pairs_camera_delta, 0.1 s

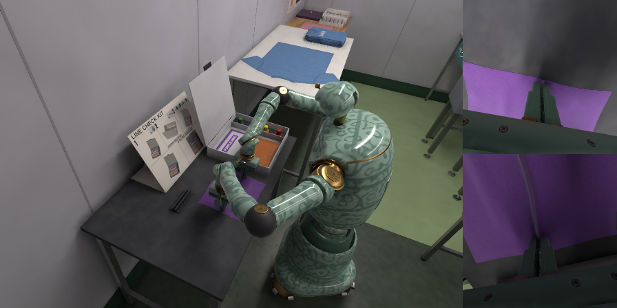R 61 103 1325, -7 75 66, -89 -35 31, 4. L -37 228 1176, -6 75 66, -89 -34 31, 2. Base. Camera 1765, 6 -75 -66

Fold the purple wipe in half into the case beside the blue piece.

R: position x=+0 y=+2 z=+3 rotation rx=+0.0 ry=+0.0 rz=-0.2 grip=-3 | L: position x=+0 y=+2 z=+1 rotation rx=+0.0 ry=+0.2 rz=-0.2 grip=-1 | base forward=+0 left=+0 turn_left=+0.0
